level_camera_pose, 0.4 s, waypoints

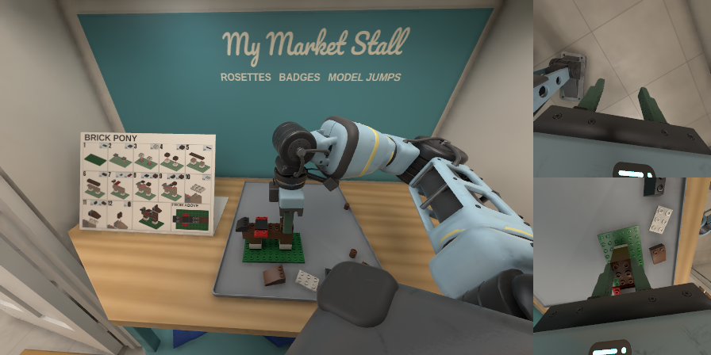R 50 327 324, 0 100 0, -1 0 -100, 30. L -92 1026 -411, 23 95 -22, -71 1 -70, 60. Base. Head -45 31. Camera 1286, 0 51 86, 100 0 0
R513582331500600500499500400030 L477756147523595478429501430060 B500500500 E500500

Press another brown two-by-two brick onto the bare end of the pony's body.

R513582331500600499499499400042 L477756147523595478429500430060
